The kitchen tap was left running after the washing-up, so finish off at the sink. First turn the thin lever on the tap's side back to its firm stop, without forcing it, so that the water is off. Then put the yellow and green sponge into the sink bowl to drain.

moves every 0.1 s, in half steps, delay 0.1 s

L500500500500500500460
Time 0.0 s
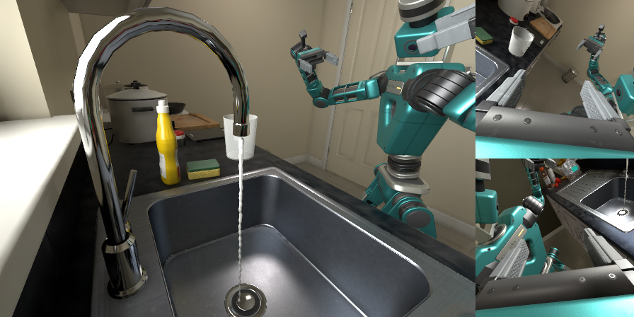C522 R581500473523529407405527485094e611538550 L597488374450533580568458560094e650538320

L481512490494496499460
L452530477484488500460
L429544468478482500460
L413550463474478497464
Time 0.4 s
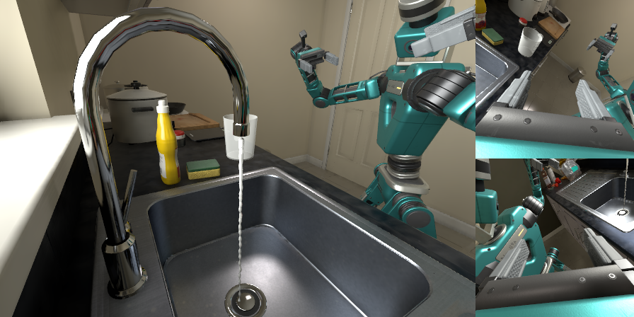C522 R581500473523529407405527485094e611538550 L590492370446539575565463566072e650537320

L406552462472474495500
L403552465474472495500e487474491
L401552469476470495500
L400550473478468496500
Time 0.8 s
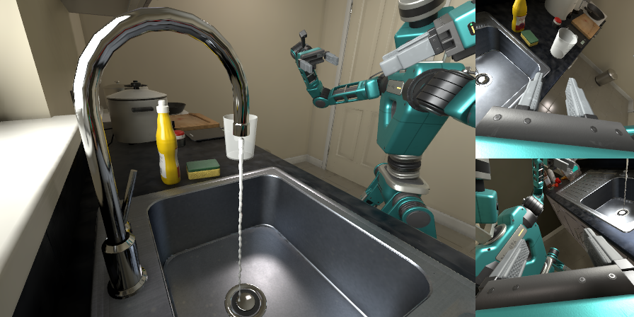C522 R581500473523529407405527485094e611538550 L570503363435553554550475583040e649532318

L400548477480466496500
L400544479484466496500
L397542481486464497500e445460486
L399542483488464497500e431466489
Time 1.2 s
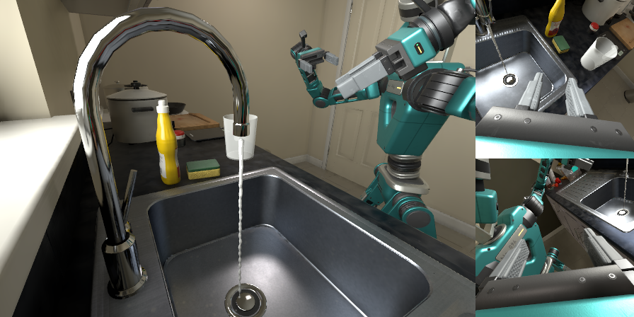C522 R581500473523529407405527485094e611538550 L548514358427562529527486595040e643523315

L399540485490462499500e422468494
L399536485490462501500e414474497
L401536485492462503500e407482504
L401536483493462505500e404492512
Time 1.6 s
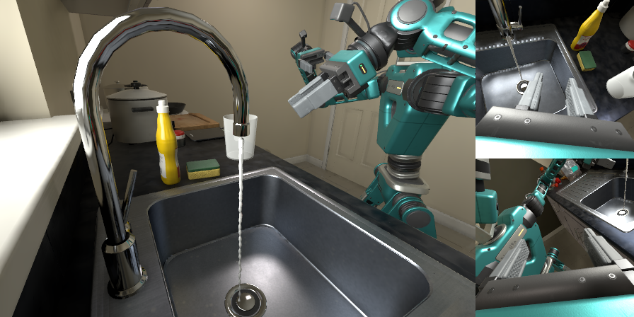C522 R581500473523529407405527485094e611538550 L526522355423564504500494600040e626516314

L401534481493462505500
L402532479493462507500
L404532474493464511500
L405532468490466515500
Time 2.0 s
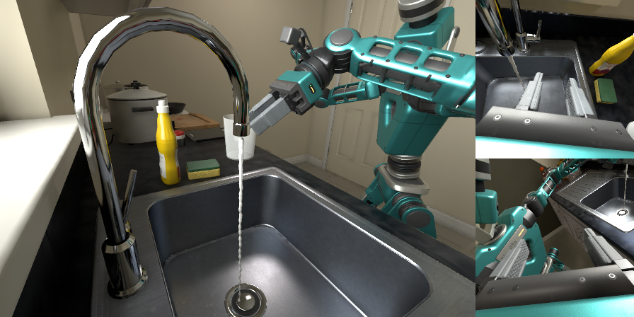C522 R581500473523529407405527485094e611538550 L504530350423560479472499596040e605515318

L408532462488466517500
L410532458488468517500
L416528455486472519500
L425526454486476519500
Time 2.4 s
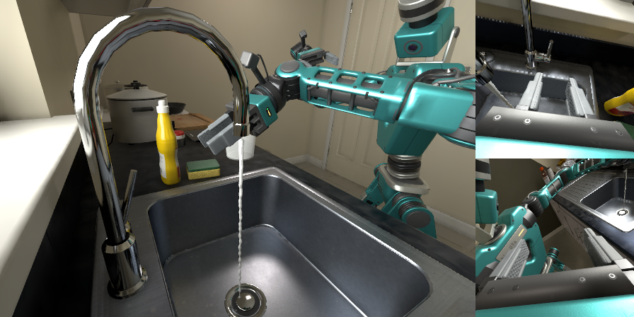C522 R581500473523529407405527485094e611538550 L484537342425548456450502587040e589519326

L434522455486478517500e456512536
L444520456486482515500e460506534
L461512468491488513500
hold
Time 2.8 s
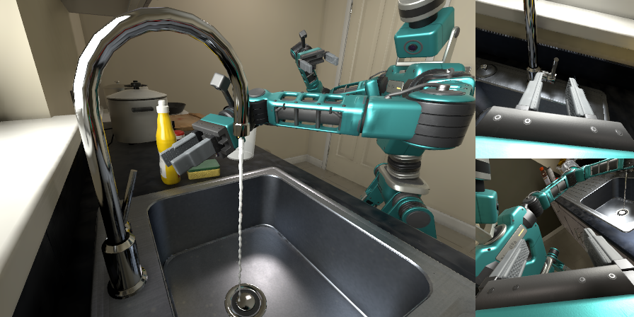C522 R581500473523529407405527485094e611538550 L471542332428534440438505578040e579522334

hold
L496500498500502500494
L476506481502504496500
L457514465507508493500
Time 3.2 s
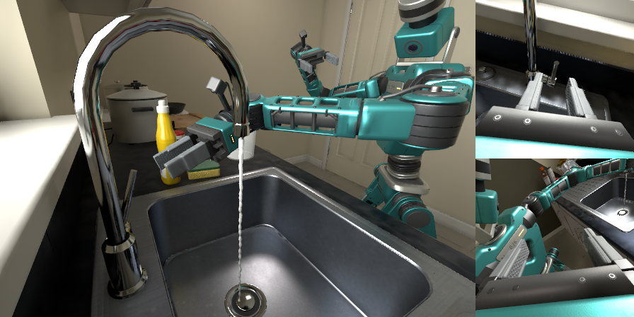C522 R581500473523529407405527485094e611538550 L469542331427533440438504578040e577522335

L454516463509510493494
L457516467509510493500
L465514474507508495494
L472512481504506496500
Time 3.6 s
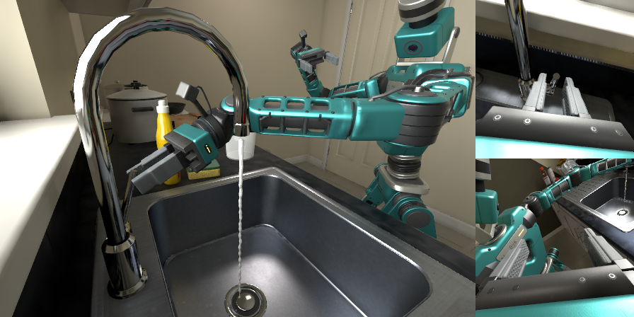C522 R581500473523529407405527485094e611538550 L459546323426541447443503582026e573522339

L485506490502504498500
hold
L500500500
hold
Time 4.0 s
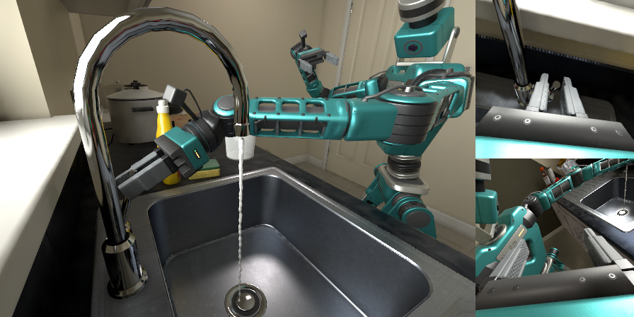C522 R581500473523529407405527485094e611538550 L457547321425542449445502583024e571523342

L500502500500500500494
hold
L500500500
hold
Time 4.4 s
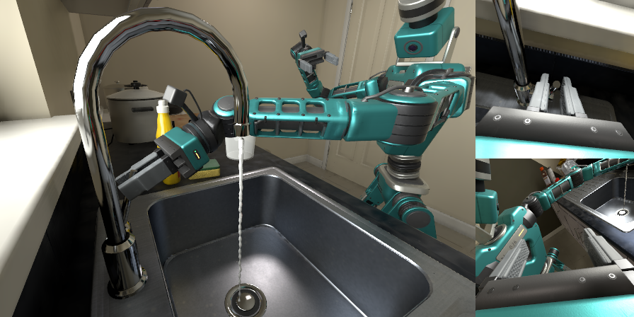C522 R581500473523529407405527485094e611538550 L456547321425542449445502583018e571523342

L500500500500500500494
hold
hold
hold
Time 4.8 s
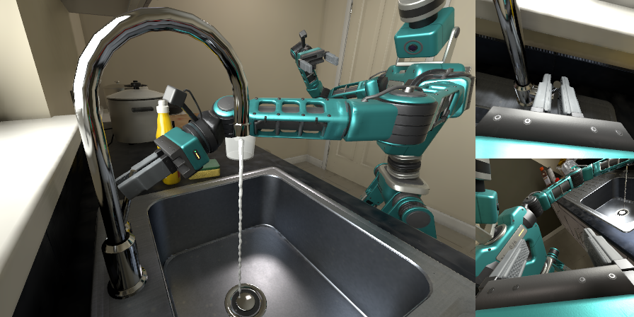C522 R581500473523529407405527485094e611538550 L457547321425542449445502583016e571523342

L498500500500500500494
L490498495
L481494490
L475494487
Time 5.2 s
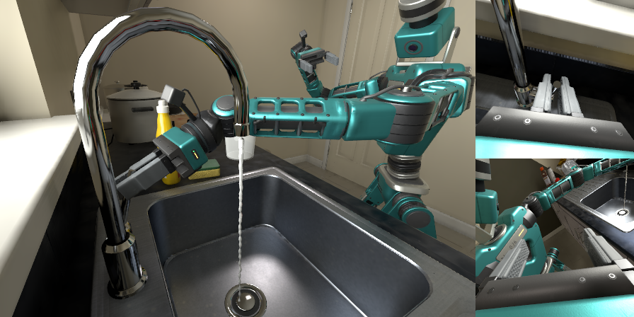C522 R581500473523529407405527485094e611538550 L455547320425542449445502583016e570523342

L473496487
L473500487
L473502487
L475504487
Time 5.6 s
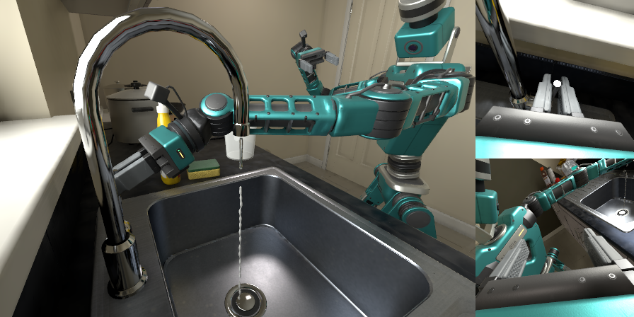C522 R581500473523529407405527485094e611538550 L450546318425542449445502583016e566522349

L481506490
L487506495
hold
hold
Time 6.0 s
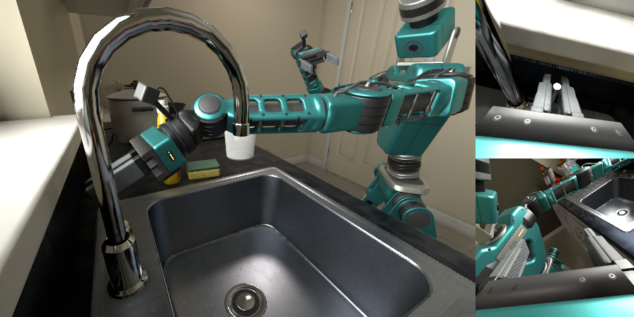C522 R581500473523529407405527485094e611538550 L448546316425542449445502583016e561522357

hold
L496504500500500498530
hold
hold
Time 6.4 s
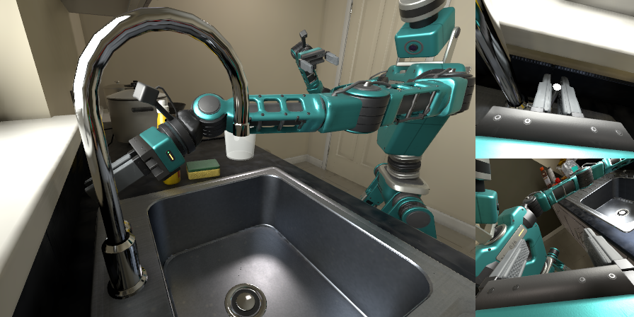C522 R581500473523529407405527485094e611538550 L448546316425542449445503583016e561522357

hold
hold
hold
hold
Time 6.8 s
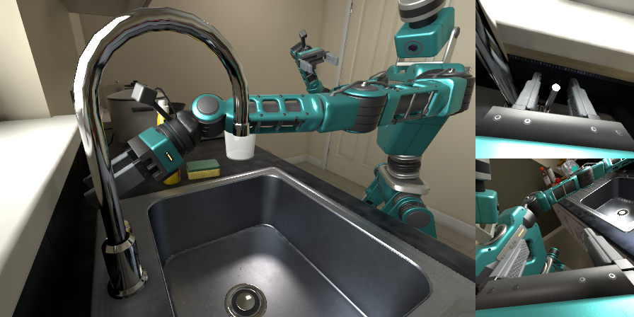C522 R581500473523529407405527485094e611538550 L447546316425543449445502583046e561521358

hold
hold
hold
L513496511502502498540
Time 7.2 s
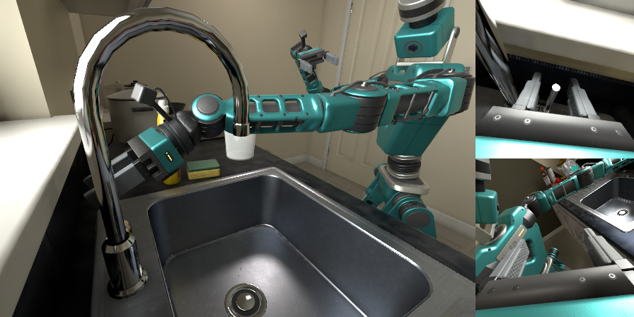C522 R581500473523529407405527485094e611538550 L447546316425543449445503583046e561521358

L527494525502504496540
L535492528503506494540
L541494547505508490540
L555496570507510487533
